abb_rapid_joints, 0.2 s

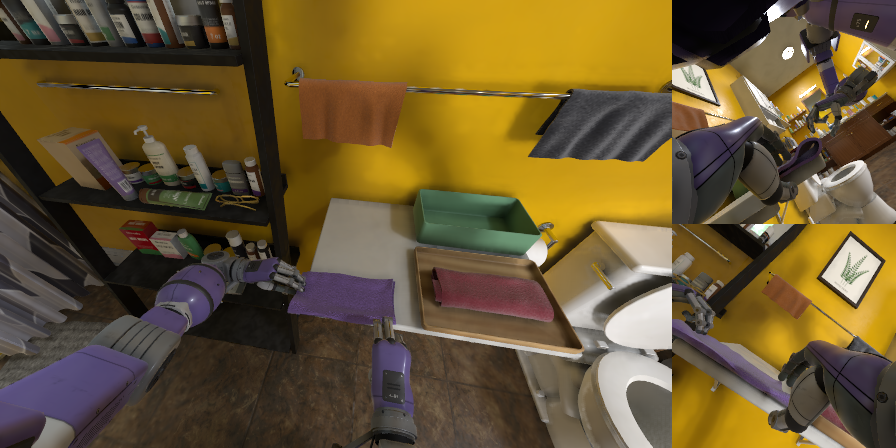R joints 45 36 -94 121 -66 -91 95, 351 -51 30, 69 0 -72, 72 1 69, 44, tips 15 17 124, 24 76 125, 6 77 125, -10 40 66. L joints 54 26 -16 41 121 -101 -114, 451 163 5, 0 -82 -57, 0 57 -82, 32, tips 15 -23 124, 23 -70 126, 6 -70 125, -10 -40 66. Torso joints 411. Base. Head 9 45. Camera 174 13 534, 70 11 -70, 16 -99 0
T_ROB_R: MoveAbsJ [44.6,35.7,-94.4,121.3,-66.5,-91.1,95.3], vmax, fine, tool0;
T_ROB_R: g_MoveTo 44.0;
T_ROB_R: Set_thumb [14.7,17.4,124.2];
T_ROB_R: Set_index [23.7,76.2,125.1];
T_ROB_R: Set_middle [6.1,76.6,125.4];
T_ROB_R: Set_ring [-9.8,40.1,66.1];
T_ROB_L: MoveAbsJ [53.8,25.7,-16.0,40.7,120.8,-100.6,-114.2], vmax, fine, tool0;
T_ROB_L: g_MoveTo 31.6;
T_ROB_L: Set_thumb [14.7,-23.4,124.2];
T_ROB_L: Set_index [23.5,-70.1,125.7];
T_ROB_L: Set_middle [6.0,-69.9,125.3];
T_ROB_L: Set_ring [-10.0,-40.3,65.8];
Set_torso [410.5];
Set_base [0.0,0.0,0.0];
Set_head [9.2,44.6];

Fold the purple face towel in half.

T_ROB_R: g_MoveTo 43.9;
T_ROB_R: Set_thumb [14.9,17.2,124.2];
T_ROB_R: Set_ring [-9.8,40.0,66.2];
T_ROB_L: MoveAbsJ [55.6,23.8,-16.2,35.4,120.9,-102.5,-116.9], vmax, fine, tool0;
T_ROB_L: g_MoveTo 31.4;
T_ROB_L: Set_thumb [14.6,-23.7,124.3];
T_ROB_L: Set_index [23.5,-70.0,125.7];
T_ROB_L: Set_middle [6.0,-70.1,125.4];
T_ROB_L: Set_ring [-9.8,-40.2,65.4];
Set_base [-0.1,0.0,0.0];
Set_head [9.3,44.6];
